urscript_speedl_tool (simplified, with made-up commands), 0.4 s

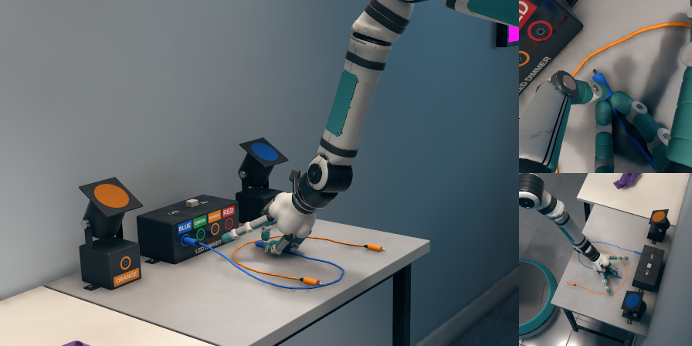R 2 529 1600, -49 70 52, 47 72 -51, 8, tips 0 -10 143, 102 -33 138, 9 9 144, -9 9 144, -102 -33 139. Base. Camera 1399, -1 23 97, 100 3 0

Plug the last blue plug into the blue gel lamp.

speedl(in_tool([0.000, -0.026, -0.027, 0.00, 0.00, 0.00]), a=5)
rq_move(255)
set_thumb([0.000, 0.000, 0.000])
set_index([-0.020, 0.006, 0.012])
set_middle([0.000, 0.000, 0.000])
set_ring([0.001, -0.002, 0.001])
set_little([0.000, 0.000, 0.000])
set_base([0.000, 0.000, 0.000])
